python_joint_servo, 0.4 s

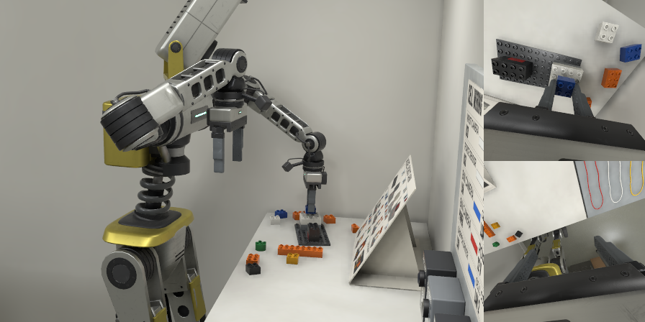R joints 113 68 -78 134 -59 107 -109, 270 -239 370, 0 0 -100, 0 -100 0, 110. L joints 24 93 -55 104 -95 60 31, 301 483 77, -2 0 -100, -30 95 1, 31. Torso joints 476. Base. Camera 741 -1620 687, -30 93 -21, 95 31 1
right.servo_j([1.972, 1.193, -1.357, 2.337, -1.038, 1.872, -1.899])
right.gripper.move(0.110)
left.servo_j([0.422, 1.626, -0.963, 1.817, -1.658, 1.054, 0.541])
left.gripper.move(0.031)
torso.move(0.476)
base.move(0.000, 0.000, 0.000)

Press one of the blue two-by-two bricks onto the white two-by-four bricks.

left.servo_j([0.418, 1.612, -0.966, 1.801, -1.663, 1.048, 0.535])
left.gripper.move(0.020)
